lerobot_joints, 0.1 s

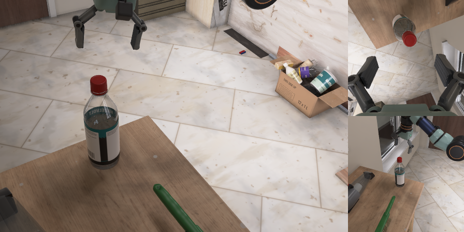R joints 10 35 87 0 -113 97, 541 -94 322, 16 -3 -99, 95 -28 16, 96. Torso joints 527. Camera 823 510 750, -45 -59 -67, -83 55 7
{"j1.pos": 9.7, "j2.pos": 35.4, "j3.pos": 86.7, "j4.pos": -0.3, "j5.pos": -112.9, "j6.pos": 96.6, "grip.pos": 100, "t1.pos": 527.1}

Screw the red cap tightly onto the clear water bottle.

{"done": true}
